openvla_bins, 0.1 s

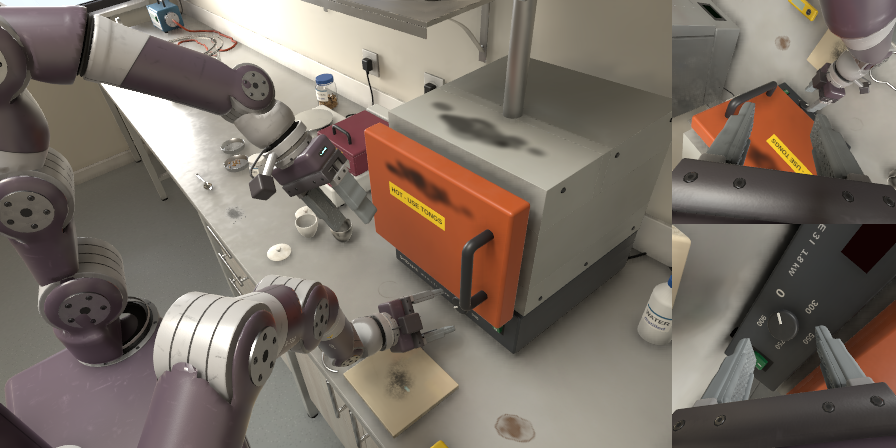R 209 175 942, 88 -18 43, -27 -95 15, 64. L 21 -12 688, 63 69 36, -62 16 77, 60. Camera 848, -14 -75 -64

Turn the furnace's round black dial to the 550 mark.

133 127 131 128 128 128 147 128 128 128 128 128 128 162
